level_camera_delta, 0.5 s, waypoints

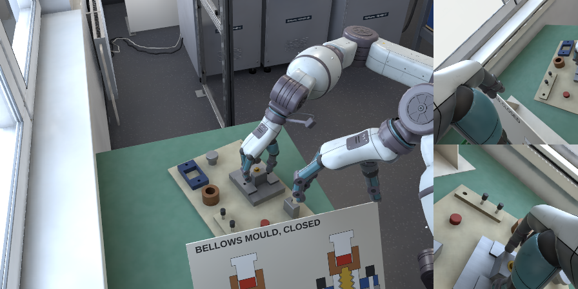R 86 924 938, 2 100 -1, -87 2 -49, 33, tips 21 20 153, 21 93 155, 9 55 82. L 213 655 604, 0 100 0, 99 0 -14, 119, tips 21 14 152, 30 -130 154, 6 -130 154. Camera 998, -3 65 76, 100 4 0

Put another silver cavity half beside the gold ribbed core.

R505462494500511501506t500497500i500505500m500500510 L500500500
